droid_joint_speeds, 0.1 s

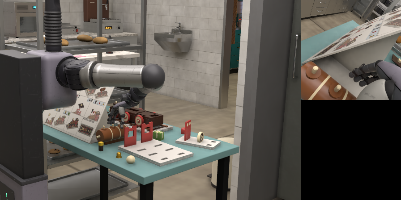R joints 104 67 58 130 -60 -49 -43, 294 -78 77, -26 0 -96, -2 100 0, 73, tips 13 -2 104, 17 82 106, 3 84 105, -11 84 102. Torso joints 829. Base. Camera -837 -1593 615, 64 73 -22, 76 -65 2

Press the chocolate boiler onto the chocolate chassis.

[-0.12, -0.06, -0.05, -0.01, -0.11, 0.13, 0.01, 0.14, 0.000, -0.026, -0.010, -0.001, -0.017, -0.001, 0.000, -0.020, 0.000, 0.000, 0.011, 0.002, -0.001, 0.000, 0.000, 0.00]
